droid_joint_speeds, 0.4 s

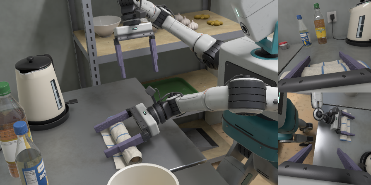R joints -30 109 65 105 -50 101 -37, 360 -302 141, 8 33 -94, 97 -23 0, 110. L joints 110 -12 -118 91 30 -73 -62, 588 -159 26, 94 -21 -26, -22 -98 0, 126. Torso joints 221. Base. Camera 913 643 651, -44 -76 -48, -85 52 -5

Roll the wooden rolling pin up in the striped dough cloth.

[0.00, 0.00, 0.00, 0.00, 0.00, 0.00, 0.00, 0.14, -0.21, 0.00, 0.08, -0.40, -0.10, 0.22, -0.25, 0.01, 0.002, 0.000, 0.000, 0.000]
